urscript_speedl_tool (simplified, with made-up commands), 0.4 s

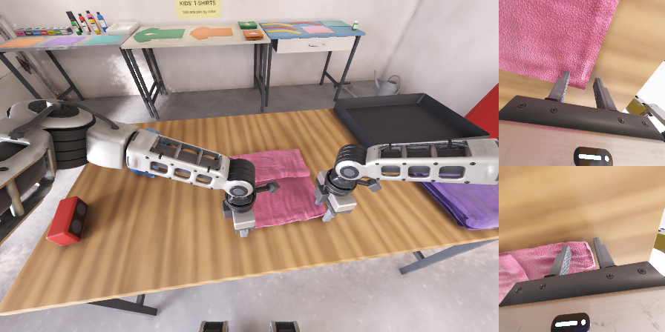R 219 499 272, 0 100 0, 17 0 -99, 43. L -19 500 229, 0 100 -1, 18 -1 -98, 46. Base. Head 0 48. Camera 518, 0 74 67, 100 0 0

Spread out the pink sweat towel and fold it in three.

right: speedl(in_tool([0.000, 0.000, 0.010, 0.00, 0.00, 0.00]), a=5)
right: rq_move(155)
left: speedl(in_tool([0.000, 0.000, 0.008, 0.00, 0.00, 0.00]), a=5)
left: rq_move(149)
set_base([0.000, 0.000, 0.000])
set_head([0.00, 0.00])
